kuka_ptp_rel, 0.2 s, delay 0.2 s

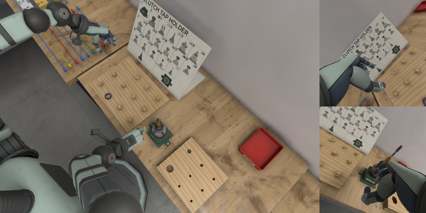R joints 151 8 65 143 62 5 66, 381 -48 129, 13 26 -96, 93 -37 3, 28, tips 13 12 90, 13 68 91, 5 37 63, -8 34 56. L joints 156 27 18 87 18 -40 -32, 569 237 256, -7 -14 -99, -96 28 3, 31, tips 13 -9 104, 13 -70 105, 6 -36 62, -8 -34 56. Torso joints 638. Base. Camera 325 -253 847, 28 26 -93, 63 -77 -3

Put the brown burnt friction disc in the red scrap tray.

R: PTP_REL {A1 -2.32, A2 -1.12, A3 0.33, A4 -3.86, A5 -2.64, A6 1.12, A7 -9.56}
R: GRIP(28.6)
L: PTP_REL {A1 1.52, A2 -0.61, A3 -1.55, A4 0.17, A5 0.78, A6 0.69, A7 -1.11}
L: GRIP(31.2)
